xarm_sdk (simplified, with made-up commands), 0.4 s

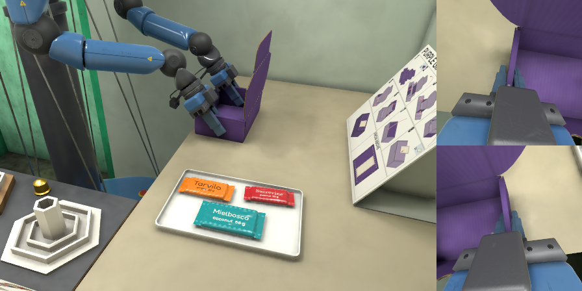R 489 -88 32, 64 -3 -77, -5 -100 0, 13. L 498 134 27, 62 5 -78, -4 -99 -9, 17. Base. Camera 675 -865 483, -20 82 -54, 96 26 4
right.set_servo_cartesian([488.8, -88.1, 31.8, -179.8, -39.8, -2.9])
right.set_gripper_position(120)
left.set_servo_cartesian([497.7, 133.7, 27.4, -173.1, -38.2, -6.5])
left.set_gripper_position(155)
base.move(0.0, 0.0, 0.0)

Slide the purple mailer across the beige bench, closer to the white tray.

right.set_servo_cartesian([490.6, -87.9, 29.4, -179.8, -40.0, -2.7])
right.set_gripper_position(1)
left.set_servo_cartesian([499.3, 132.2, 23.4, -176.8, -39.9, -4.0])
left.set_gripper_position(245)
base.move(0.0, -0.1, 0.0)
